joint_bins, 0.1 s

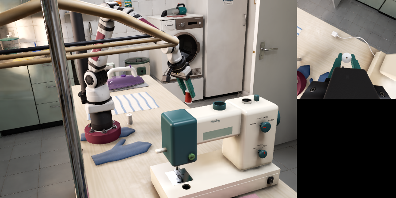R joints 50 18 103 14 68 -110, 339 -235 1135, 41 22 -89, 42 -91 -4, 28. Camera -126 -1206 1527, 27 89 -36, 95 -31 -6

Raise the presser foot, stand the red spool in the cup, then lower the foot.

134 128 119 125 131 140 2
